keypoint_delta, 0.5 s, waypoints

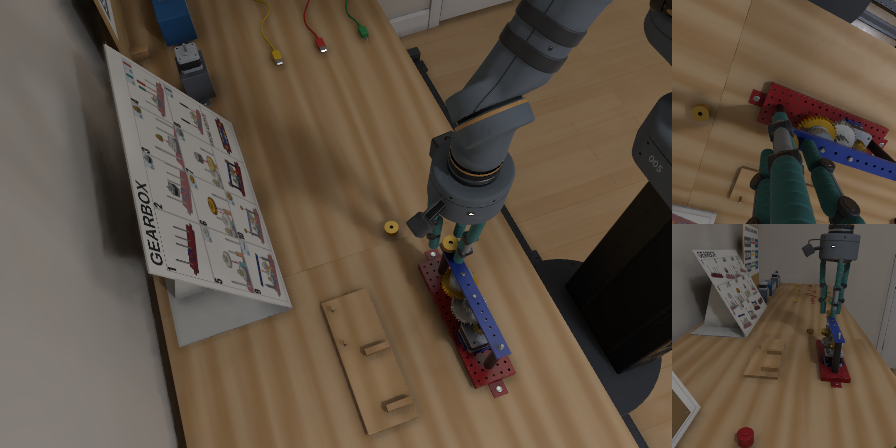R 139 751 386, 0 100 -1, 100 0 -9, 35. Base. Camera 868, -4 87 49, 100 5 0

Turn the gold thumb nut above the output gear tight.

R500500500524500450476500550 B500500500
